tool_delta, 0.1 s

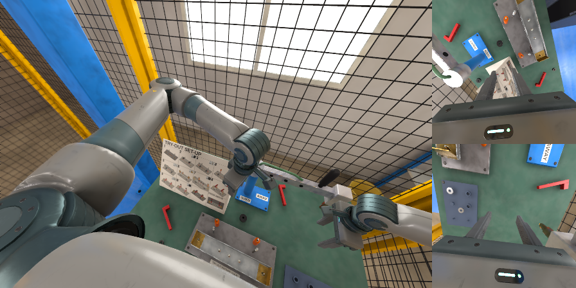R 415 656 126, -1 100 0, 40 0 92, 72. L 74 516 250, -3 100 8, -67 4 -74, 44. Base. Camera 1668, 0 73 68, 100 0 0

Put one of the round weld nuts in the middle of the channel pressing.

R500500500 L430474498501497510500 B500500500
